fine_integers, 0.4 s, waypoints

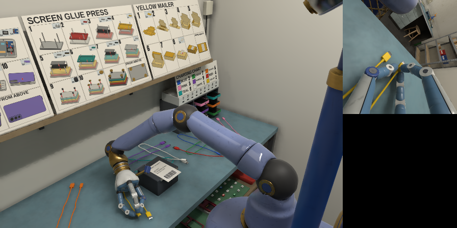R 431 203 29, -82 33 -47, 11 89 44, 9, tips 0 -13 146, 9 5 144, -11 8 146. Base. Camera -129 665 759, 59 -67 -45, -75 -66 0
43058,20260,2861,1393,-21023,-5530,873,0,-1341,14626,898,494,14374,-1110,757,14613,0,0,0

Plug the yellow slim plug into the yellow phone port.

43068,20266,4135,1392,-21018,-5530,0,0,-874,14432,867,464,14353,-687,239,14321,4,12,0
